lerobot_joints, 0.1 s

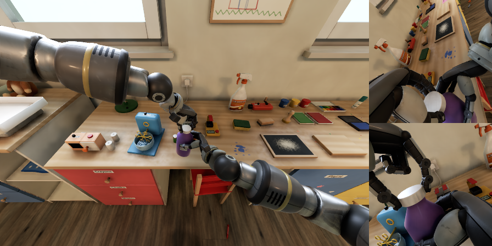R joints 49 42 -62 123 -12 -43 138, 582 0 157, 33 87 -36, 94 -35 0, 50, tips 12 10 105, 17 72 105, 3 72 105, -11 72 102, -23 73 92. L joints 131 29 -119 111 85 -38 27, 582 -6 222, -3 8 -100, -54 84 8, 31, tips 14 -18 104, 20 -61 105, 6 -62 105, -8 -36 47, -18 -35 43. Torso joints 189. Camera 252 0 552, 74 0 -67, 0 -100 0
{"right_j1.pos": 49.0, "right_j2.pos": 42.2, "right_j3.pos": -62.2, "right_j4.pos": 123.0, "right_j5.pos": -12.2, "right_j6.pos": -42.9, "right_j7.pos": 137.6, "right_grip.pos": 62, "right_thumb_x.pos": 11.9, "right_thumb_y.pos": 9.8, "right_thumb_z.pos": 104.7, "right_index_x.pos": 16.6, "right_index_y.pos": 72.1, "right_index_z.pos": 105.4, "right_middle_x.pos": 3.1, "right_middle_y.pos": 72.1, "right_middle_z.pos": 105.3, "right_ring_x.pos": -10.9, "right_ring_y.pos": 71.9, "right_ring_z.pos": 102.4, "right_little_x.pos": -23.2, "right_little_y.pos": 73.4, "right_little_z.pos": 92.2, "left_j1.pos": 131.3, "left_j2.pos": 29.2, "left_j3.pos": -118.7, "left_j4.pos": 110.8, "left_j5.pos": 85.0, "left_j6.pos": -37.8, "left_j7.pos": 27.5, "left_grip.pos": 38, "left_thumb_x.pos": 14.0, "left_thumb_y.pos": -18.4, "left_thumb_z.pos": 104.2, "left_index_x.pos": 19.9, "left_index_y.pos": -61.5, "left_index_z.pos": 105.0, "left_middle_x.pos": 5.8, "left_middle_y.pos": -62.1, "left_middle_z.pos": 105.0, "left_ring_x.pos": -8.2, "left_ring_y.pos": -36.0, "left_ring_z.pos": 47.2, "left_little_x.pos": -18.2, "left_little_y.pos": -34.6, "left_little_z.pos": 43.1, "t1.pos": 189.3}

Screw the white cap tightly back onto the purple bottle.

{"right_j1.pos": 49.2, "right_j2.pos": 42.3, "right_j3.pos": -62.2, "right_j4.pos": 123.1, "right_j5.pos": -11.8, "right_j6.pos": -42.9, "right_j7.pos": 137.6, "right_grip.pos": 43, "right_thumb_x.pos": 16.0, "right_thumb_y.pos": 46.6, "right_thumb_z.pos": 93.7, "right_index_x.pos": 16.7, "right_index_y.pos": 49.7, "right_index_z.pos": 102.4, "right_middle_x.pos": 3.6, "right_middle_y.pos": 59.7, "right_middle_z.pos": 103.2, "right_ring_x.pos": -10.3, "right_ring_y.pos": 66.3, "right_ring_z.pos": 101.9, "right_little_x.pos": -23.2, "right_little_y.pos": 73.5, "right_little_z.pos": 92.3, "left_j1.pos": 126.3, "left_j2.pos": 31.0, "left_j3.pos": -113.7, "left_j4.pos": 105.7, "left_j5.pos": 101.9, "left_j6.pos": -39.8, "left_j7.pos": -4.3, "left_grip.pos": 19, "left_thumb_x.pos": 16.2, "left_thumb_y.pos": -51.2, "left_thumb_z.pos": 91.2, "left_index_x.pos": 18.4, "left_index_y.pos": -44.6, "left_index_z.pos": 100.1, "left_middle_x.pos": 5.3, "left_middle_y.pos": -47.9, "left_middle_z.pos": 100.7, "left_ring_x.pos": -8.2, "left_ring_y.pos": -36.2, "left_ring_z.pos": 47.1, "left_little_x.pos": -17.6, "left_little_y.pos": -33.8, "left_little_z.pos": 42.9, "t1.pos": 189.4}
